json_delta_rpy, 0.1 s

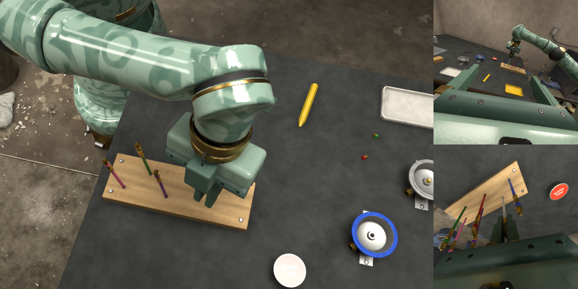R 732 -158 107, 12 -25 -96, 92 39 1, 7. L 455 259 240, 67 -74 -10, -74 -67 6, 110. Camera 861 -238 627, -32 24 -92, 60 80 0

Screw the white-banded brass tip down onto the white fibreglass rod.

{"right": {"position": {"x": 0.1, "y": 0.2, "z": 0.0}, "grip": 0.05}, "left": {"position": {"x": 0.0, "y": 0.1, "z": 0.0}}}
